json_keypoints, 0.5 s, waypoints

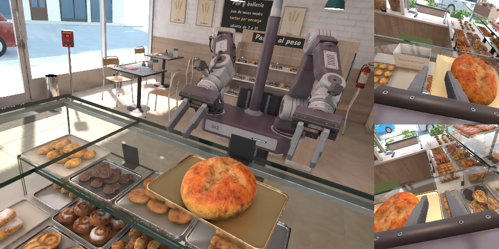R 647 -45 120, 85 -7 -53, -8 -100 0, 40. L 583 259 118, 86 -6 -50, -7 -100 0, 40. Camera 1183 241 400, -82 -40 -40, -48 87 10
{"right": {"points": [545.6, -36.5, 183.3, 649.5, -14.6, 119.9, 644.8, -74.8, 120.1]}, "left": {"points": [479.4, 266.5, 177.9, 580.7, 229.0, 117.5, 585.1, 289.3, 117.7]}}

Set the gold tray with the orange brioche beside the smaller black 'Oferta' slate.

{"right": {"points": [543.6, -38.7, 183.7, 647.6, -16.6, 120.4, 642.9, -76.8, 120.4]}, "left": {"points": [478.2, 264.9, 178.7, 579.1, 226.7, 118.2, 584.0, 286.9, 118.4]}}
